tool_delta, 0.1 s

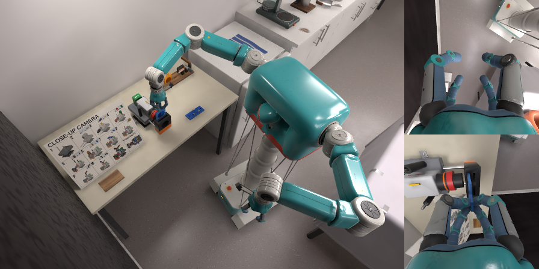R -179 1027 858, 2 100 -6, -3 -6 -100, 5, tips 0 -8 117, 9 0 119, 0 10 119, -10 0 119. L 241 933 297, 0 100 0, -24 0 97, 53, tips 0 33 123, 33 0 123, 0 -33 123, -33 0 123. Base. Camera 2064, 4 83 56, 100 -4 0

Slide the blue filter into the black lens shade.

R500500502500500500495t500526475i464500456m500462455r538500454 L500500500500500500499t500500500i500500500m500500500r500500500 B500500500
